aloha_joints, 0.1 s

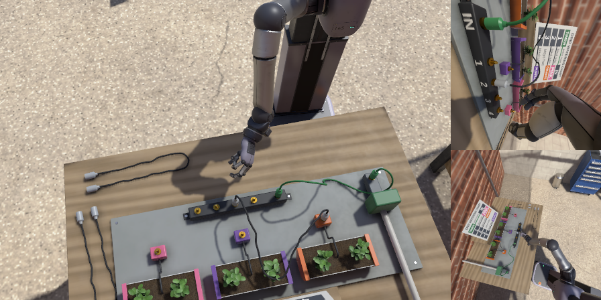R joints 131 31 -8 99 19 39 -78, 556 -442 981, 15 -71 -69, 99 8 14, 36, tips 13 15 104, 20 64 105, 6 63 105, -8 34 55. Torso joints 833. Base. Camera 1119 -522 2263, -44 4 -90, 11 99 0
[2.289, 0.543, -0.137, 1.722, 0.340, 0.678, -1.358, 0.45, 0.013, 0.015, 0.104, 0.020, 0.064, 0.105, 0.006, 0.063, 0.105, -0.008, 0.034, 0.055, 0.833, 0.000, 0.000, 0.000]

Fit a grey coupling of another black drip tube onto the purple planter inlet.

[2.350, 0.467, -0.201, 1.739, 0.653, 0.674, -1.383, 0.45, 0.013, 0.015, 0.105, 0.021, 0.064, 0.105, 0.006, 0.064, 0.105, -0.008, 0.034, 0.055, 0.833, 0.000, 0.000, 0.000]
